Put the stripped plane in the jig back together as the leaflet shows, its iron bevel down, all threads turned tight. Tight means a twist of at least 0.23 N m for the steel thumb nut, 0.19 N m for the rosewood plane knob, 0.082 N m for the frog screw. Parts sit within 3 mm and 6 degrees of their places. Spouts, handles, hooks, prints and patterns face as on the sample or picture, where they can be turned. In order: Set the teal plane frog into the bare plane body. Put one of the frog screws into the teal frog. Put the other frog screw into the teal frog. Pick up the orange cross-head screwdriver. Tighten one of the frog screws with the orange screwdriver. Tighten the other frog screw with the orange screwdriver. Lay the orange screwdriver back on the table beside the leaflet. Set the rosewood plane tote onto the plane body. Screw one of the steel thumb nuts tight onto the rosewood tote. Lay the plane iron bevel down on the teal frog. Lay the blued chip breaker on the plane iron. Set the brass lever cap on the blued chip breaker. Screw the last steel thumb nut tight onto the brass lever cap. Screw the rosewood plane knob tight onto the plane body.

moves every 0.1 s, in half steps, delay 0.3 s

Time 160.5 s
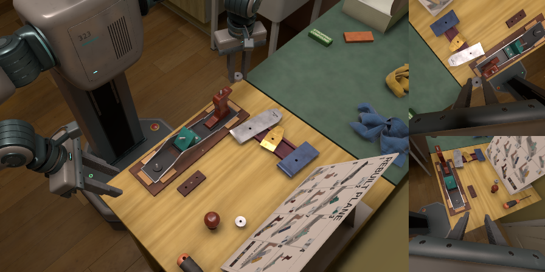C556 R445694346548587513525500403046e331652320 L519698432501600500406501467027e560621506

L486518498
hold
hold
hold
hold
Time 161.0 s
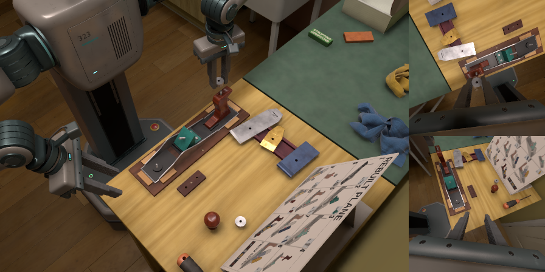C556 R445694346549587513525500403046e331652320 L507700429500600500413500451027e558617495

hold
hold
hold
L500500503
hold
hold
L500498503
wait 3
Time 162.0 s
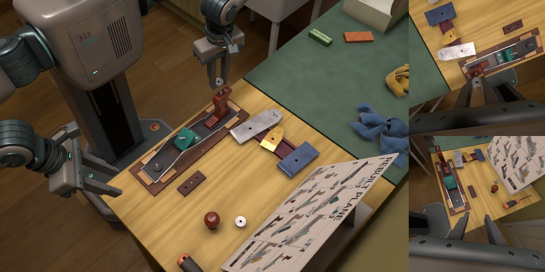C556 R445694346549586513525500403046e331652320 L507701429500600500413500451027e558617495

hold
L501500501
L503500497
L504502496499500499500
L504502493
L505502491
L505502491
L505502491
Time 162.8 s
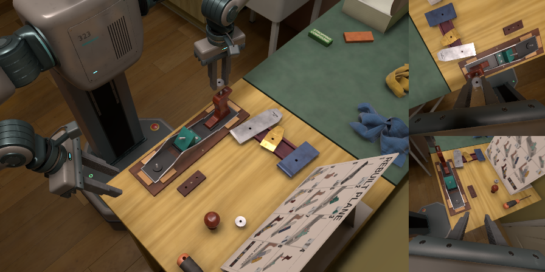C556 R445694346549586513525500403046e331652320 L508701428500600500413500451027e558617495

L505504494
L504506496
L501508499
L500510500
L499510501
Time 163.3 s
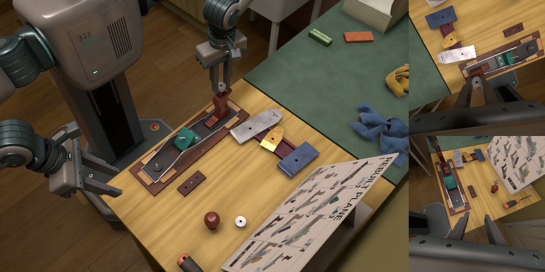C556 R445694346549586513525500403046e331652320 L509702426500600500413500451027e558618493

L500512503
L500512503
L500512503
L500510503
L500498503
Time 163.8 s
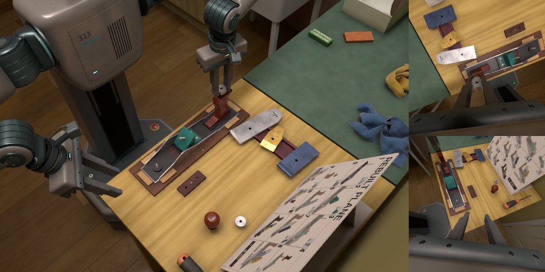C556 R445694346549586513525500403046e331652320 L509705425500600500413500451027e558619492

hold
hold
hold
hold
hold
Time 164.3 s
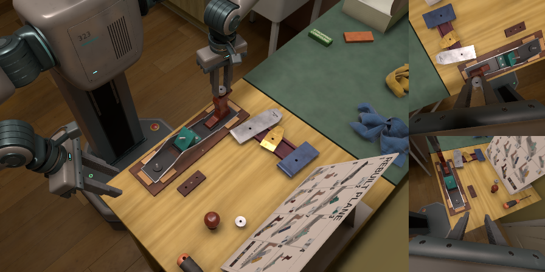C556 R445694346549586513525500403046e331652320 L509705425500600500413500451027e559620492

L500498503500534500500
L500498503500568500500
L500498503500602497500e510522495
L500498503500620497500
L500498503500630497500e510526495
L501498501500634497500
L501498501500634497500e508526494
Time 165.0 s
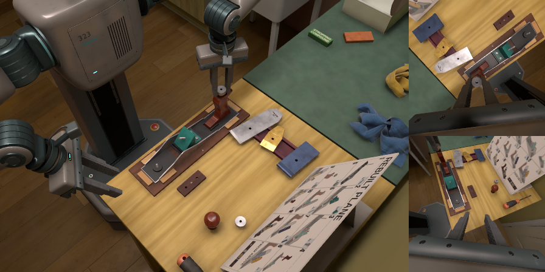C556 R445694346549586513525500403046e331652320 L509705425500600500403500474027e560623492

L501498501500634497500
L501498501500634497500e508524494
L501500501500634497500
L500500500500634497500e508522494
L499500501500634497500
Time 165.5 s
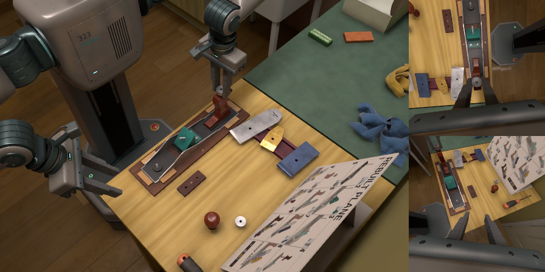C556 R445694346549586513525500403046e331652320 L509705425500600500434500575027e562629491

L499500501500634497500e508522497
L499500501500636497500
L499500501501636499500e508526497
L499500501501636499500
L499500501501634499500e507524495
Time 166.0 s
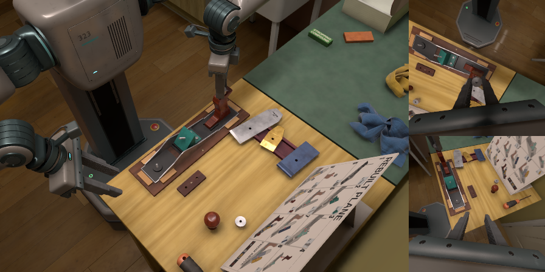C556 R445694346549586513525500403046e331652320 L509705425501600500531500595027e564635490

L499500501501632499500
L499500501501620499500e505518494
L499500501501602499500
L499500501500566497500
hold
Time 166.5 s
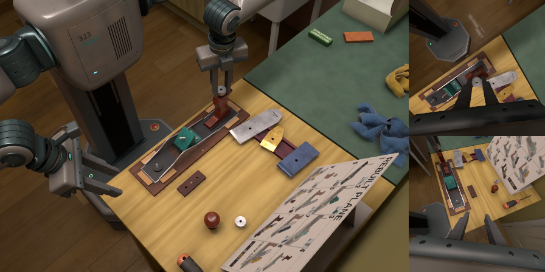C556 R445694346549587513525500403046e331652320 L509706425500600500598500522027e565640489

hold
hold
hold
L500500503500466500510
L500500503500428500500e497486503
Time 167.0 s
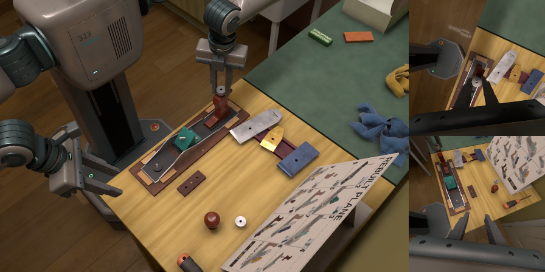C556 R445694346549587513525500403046e331652320 L509706425500600500597500474027e565643488

L500500503500394500500
L500498503499376499500
L500498503500368500500e495476503
L500498503500366500500
L500498503499366501500
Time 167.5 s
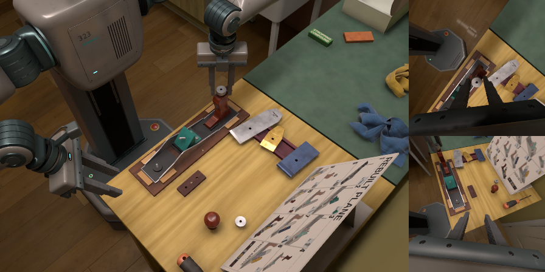C556 R445694346549587513525500403046e331652320 L509706425500600500600500509037e565641489

L500498503499366501500e493476507
L500498503500366500500
L499498501500364500500
L497498503500364500500e493474502
L497498503497364500500
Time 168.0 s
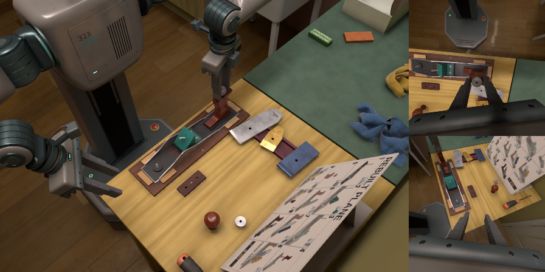C556 R445694346549586513525500403046e331652320 L509706425500600500544500590037e564636490

L499498504499366499500
L500498503499366501500e490474505
L500500503499366501500
L499498501499366501500
L497498503500366500500e490472499
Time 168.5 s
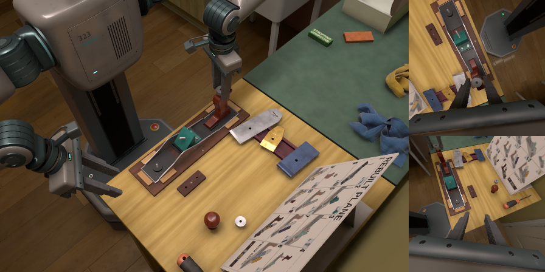C556 R445694346549586513525500403046e331652320 L509706425501600500444501583037e562630491

L499498501500366500500
L499498501500364500500
L499498501500364500500e489470501
L500498503500364500500
L500498503499366499500
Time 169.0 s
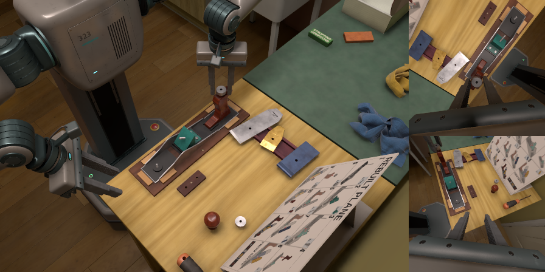C556 R445694346549586513525500403046e331652320 L509706426500600500400500494037e560623492

L499500501499366499500e484468497
L499500501500368500500
L499498501500376500500
L500498503500392500500e487474499
L500498503500430500500
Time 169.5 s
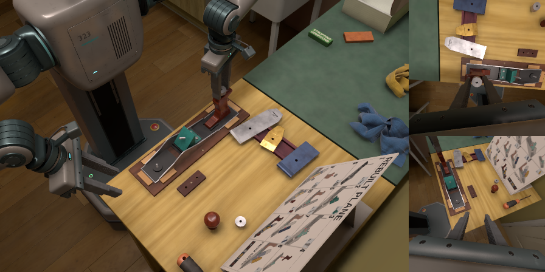C556 R445694346549586513525500403046e331652320 L509706425500600500455500411037e557617492

L500498503500474500462
L500498503500530500500
L500498503500578500500e510520498
L500498503500612500500
L500498503500628500500
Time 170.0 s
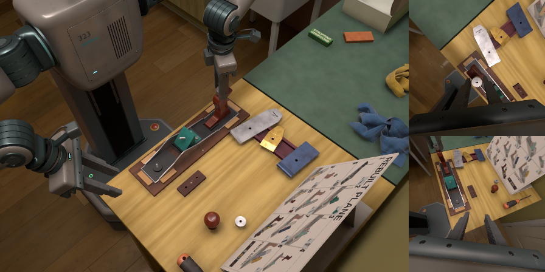C556 R445694346549586513525500403046e331652320 L509706425500600500523500403028e554611492

L500498503500632500500e517534499
L500500503500634500500
L500500503500634500500e513530498
L501500501500634500500
L500500500500634500500
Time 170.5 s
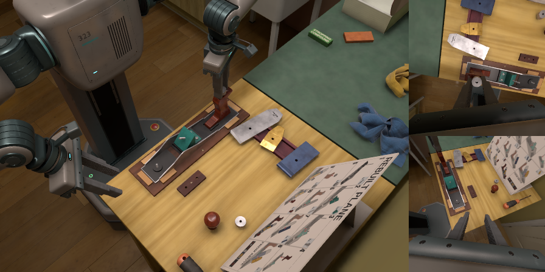C556 R445694346549586513525500403046e331652320 L509706425500600500447500415027e558617492

L500500500500636500500e511528497
L500500500500636500500
L500500500500636500500
L500500500500634500500e510530495
L500500500500634500500
